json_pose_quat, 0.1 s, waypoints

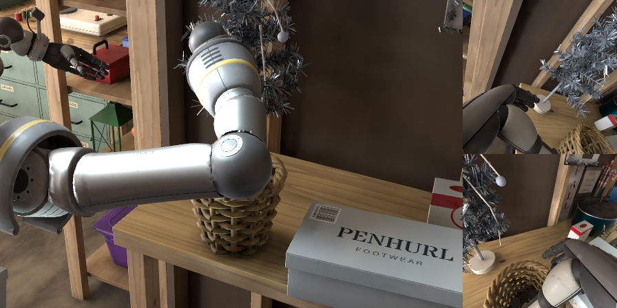R 501 -317 355, 27 45 -85, 67 -72 -17, 61, tips 13 -11 103, 13 89 104, 5 37 63, -9 33 56, -18 32 50. L 524 49 342, -2 -93 -38, -95 -10 29, 81, tips 13 10 103, 18 -89 104, 3 -89 105, -11 -90 102, -24 -88 86. Camera -630 -897 915, 78 40 -47, 46 -89 1
{"right": {"position": [0.501, -0.317, 0.355], "rotation": [0.170, -0.904, -0.330, -0.214], "gripper": 0.061, "thumb": [0.013, -0.011, 0.103], "index": [0.013, 0.089, 0.104], "middle": [0.005, 0.037, 0.063], "ring": [-0.009, 0.033, 0.056], "little": [-0.018, 0.032, 0.050]}, "left": {"position": [0.524, 0.049, 0.342], "rotation": [0.456, 0.667, -0.494, 0.321], "gripper": 0.081, "thumb": [0.013, 0.010, 0.103], "index": [0.018, -0.089, 0.104], "middle": [0.003, -0.089, 0.105], "ring": [-0.011, -0.090, 0.102], "little": [-0.024, -0.088, 0.086]}}

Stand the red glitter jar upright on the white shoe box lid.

{"right": {"position": [0.522, -0.300, 0.289], "rotation": [0.158, -0.928, -0.318, -0.115], "thumb": [0.013, -0.010, 0.103], "index": [0.014, 0.089, 0.104], "middle": [0.005, 0.036, 0.063]}, "left": {"position": [0.524, 0.048, 0.343], "rotation": [0.455, 0.668, -0.494, 0.320]}}
